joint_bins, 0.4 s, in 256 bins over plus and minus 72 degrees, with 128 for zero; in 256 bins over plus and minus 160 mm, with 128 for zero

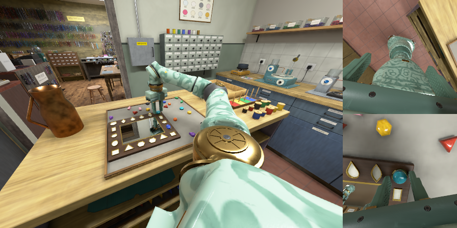R joints 90 88 -72 90 -136 128 -22, 375 -574 1107, 1 0 -100, -38 -92 0, 36. L joints 148 23 -91 87 -95 141 -162, 337 90 1392, 0 0 -100, 0 -100 0, 110. Torso joints 368. Base. Head -68 32. Camera 90 -83 1428, 33 -79 -52, -92 -38 0

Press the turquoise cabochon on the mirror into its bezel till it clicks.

129 127 129 128 125 132 125 84 128 128 128 128 128 128 128 255 128 128 128 128 128 128
